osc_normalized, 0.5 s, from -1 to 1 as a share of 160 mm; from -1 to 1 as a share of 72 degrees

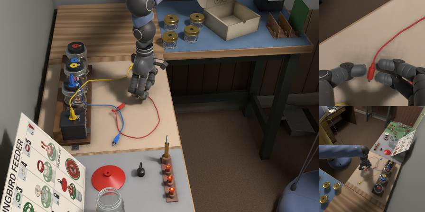R 790 -476 19, 0 -1 -100, 79 61 -1, 20, tips 0 -21 158, 15 21 160, -15 21 160. Camera 1262 559 953, -34 -67 -66, -89 45 1

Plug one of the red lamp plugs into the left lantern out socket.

[0.003, 0.001, -0.089, 0.002, -0.001, 0.000, 0.75, 0.000, -0.008, 0.006, 0.000, -0.011, 0.008, 0.000, -0.006, 0.004]
